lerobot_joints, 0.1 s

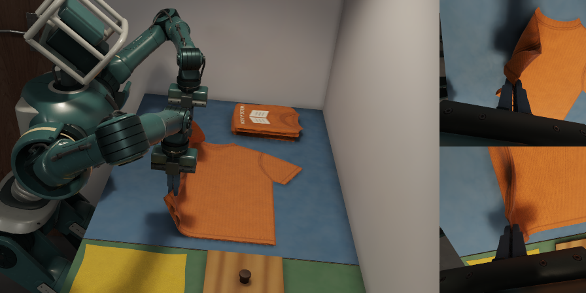R joints 134 32 -118 127 -61 69 -10, 319 -104 897, 0 0 -100, 100 0 0, 3. L joints 128 50 -104 127 119 -88 -17, 322 170 945, 0 0 -100, 100 -2 0, 4. Torso joints 247. Base. Camera 445 -1215 1708, -1 86 -51, 100 6 8
{"right_j1.pos": 133.7, "right_j2.pos": 32.3, "right_j3.pos": -117.6, "right_j4.pos": 127.0, "right_j5.pos": -60.6, "right_j6.pos": 69.1, "right_j7.pos": -9.6, "right_grip.pos": 2, "left_j1.pos": 128.4, "left_j2.pos": 49.7, "left_j3.pos": -104.1, "left_j4.pos": 127.3, "left_j5.pos": 118.6, "left_j6.pos": -88.4, "left_j7.pos": -16.9, "left_grip.pos": 4, "t1.pos": 247.2, "forward.pos": 0.0, "left.pos": 0.0, "turn_left.pos": 0.0}

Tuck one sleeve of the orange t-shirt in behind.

{"right_j1.pos": 133.7, "right_j2.pos": 32.5, "right_j3.pos": -117.5, "right_j4.pos": 127.3, "right_j5.pos": -60.5, "right_j6.pos": 69.2, "right_j7.pos": -9.4, "right_grip.pos": 0, "left_j1.pos": 128.4, "left_j2.pos": 50.2, "left_j3.pos": -104.0, "left_j4.pos": 127.6, "left_j5.pos": 118.9, "left_j6.pos": -88.1, "left_j7.pos": -16.3, "left_grip.pos": 0, "t1.pos": 247.2, "forward.pos": 0.0, "left.pos": 0.0, "turn_left.pos": 0.0}
